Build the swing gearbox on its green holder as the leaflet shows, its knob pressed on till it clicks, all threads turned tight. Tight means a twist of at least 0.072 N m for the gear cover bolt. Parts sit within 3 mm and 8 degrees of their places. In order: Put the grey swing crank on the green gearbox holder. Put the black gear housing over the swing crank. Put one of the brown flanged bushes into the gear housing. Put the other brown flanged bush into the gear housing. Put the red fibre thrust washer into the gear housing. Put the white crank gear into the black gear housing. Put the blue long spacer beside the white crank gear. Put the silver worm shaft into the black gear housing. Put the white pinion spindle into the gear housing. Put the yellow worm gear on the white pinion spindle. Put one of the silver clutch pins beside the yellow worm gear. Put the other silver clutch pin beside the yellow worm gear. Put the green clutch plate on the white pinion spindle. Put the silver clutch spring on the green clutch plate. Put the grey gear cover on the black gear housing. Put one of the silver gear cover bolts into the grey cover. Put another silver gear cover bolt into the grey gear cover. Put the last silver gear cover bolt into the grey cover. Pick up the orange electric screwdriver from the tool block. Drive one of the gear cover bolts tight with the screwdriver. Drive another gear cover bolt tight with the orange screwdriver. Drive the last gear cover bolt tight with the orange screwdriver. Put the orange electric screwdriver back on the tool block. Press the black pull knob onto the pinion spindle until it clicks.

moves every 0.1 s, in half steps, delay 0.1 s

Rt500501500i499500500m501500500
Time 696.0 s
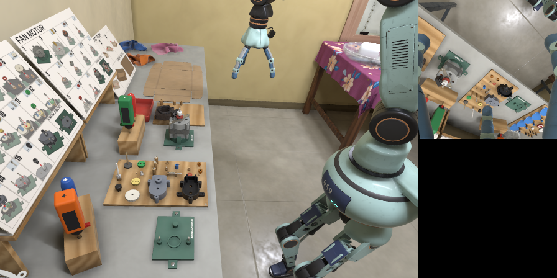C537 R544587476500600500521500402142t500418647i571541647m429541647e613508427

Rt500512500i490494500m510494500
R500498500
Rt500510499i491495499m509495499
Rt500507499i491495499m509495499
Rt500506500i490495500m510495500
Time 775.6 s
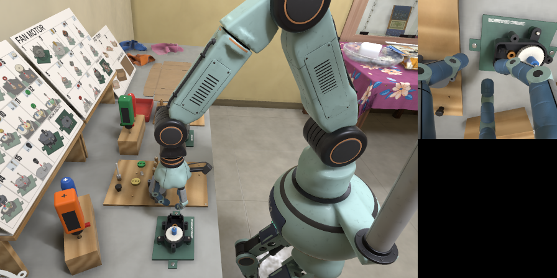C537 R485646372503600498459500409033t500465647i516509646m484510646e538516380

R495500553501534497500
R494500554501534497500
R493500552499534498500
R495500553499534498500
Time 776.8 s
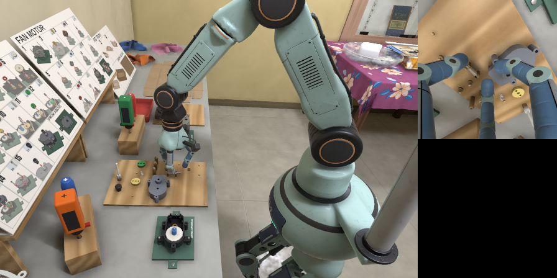C537 R481646407503600492406500465033t500465647i516509646m484510646e535518396

R496518546497534499500
R495532537500534500500
R498542524500532500500
R500544512500520500500
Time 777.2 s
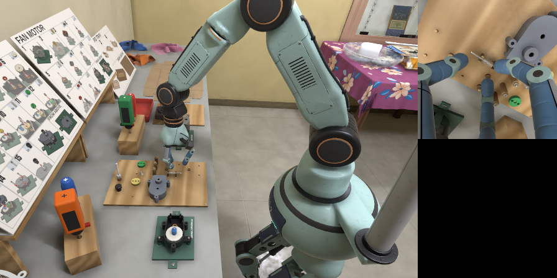C537 R480652417501599490400500493033t500465646i516509646m484510646e530523402

R501536502500508500500
R502520499
hold
hold
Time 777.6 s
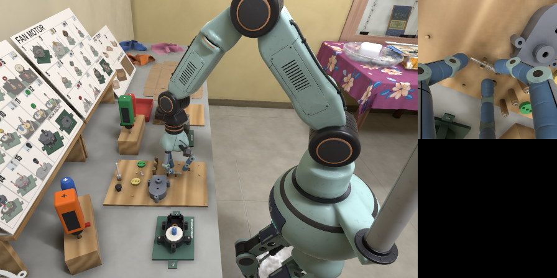C537 R481657417501599490400500497033t500465646i516509646m484510646e527525404

hold
R498514501
R498526501
R500526500
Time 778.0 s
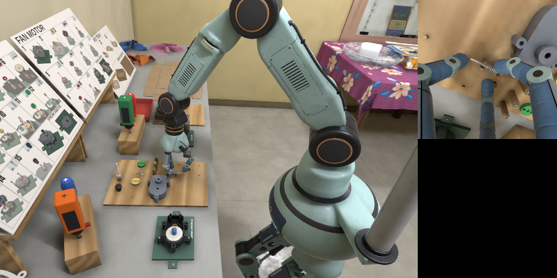C537 R480660417501599490400500496033t500465646i516509646m484510646e526527404

R500518500
hold
R502502499
hold
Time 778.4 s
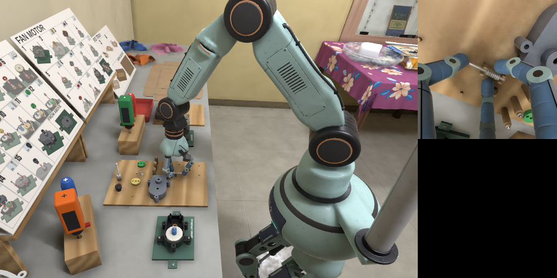C537 R480663417501599490400500497033t500465647i516509646m484510646e524528405

R500500500
Ri498499500m502499500
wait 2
Ri498499500m502499500
Rm502499500
Ri498499500
Ri498499500m502499500
Rm502499500
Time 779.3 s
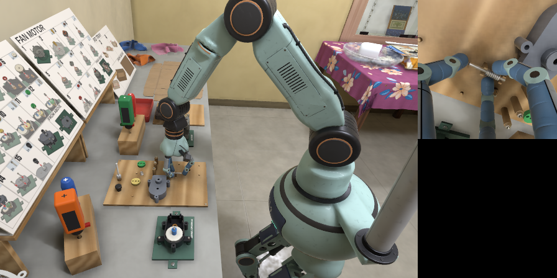C537 R480663417501599490400500497028t500465646i513507646m487508646e524528405

Ri498499500
Rm502499500
Ri498499500
Rm502499500
Rm501498500
Ri498500500
hold
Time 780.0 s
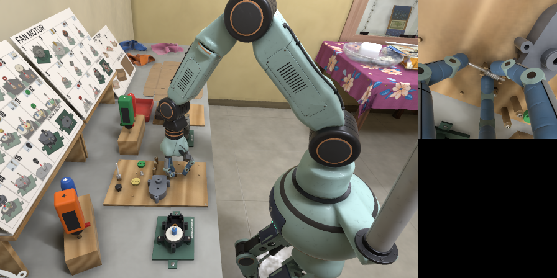C537 R480663417500599490400500497025t500465646i512506647m488506647e524528405

R498496501i497500500m502500500
R498478501
R500458496
R502440476503500501500i498498500m502499500
